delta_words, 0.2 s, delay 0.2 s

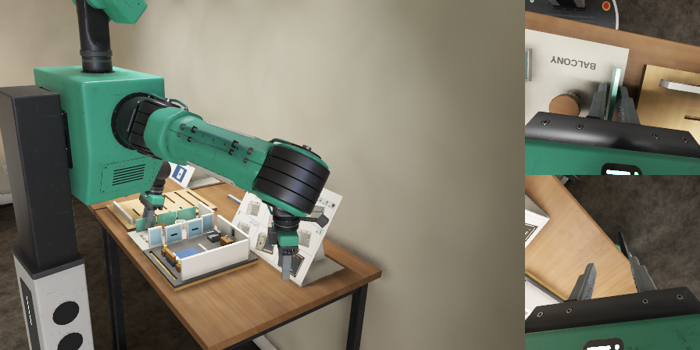R 76 603 988, 0 100 0, 10 0 -99, 52. L -402 712 1443, -22 96 -16, -59 1 81, 18. Base. Camera 757, 1 33 94, 100 -3 0

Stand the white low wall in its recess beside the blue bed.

R right 0 L left 4 up 54 away 4 cw 3 tipright 1 B500500500
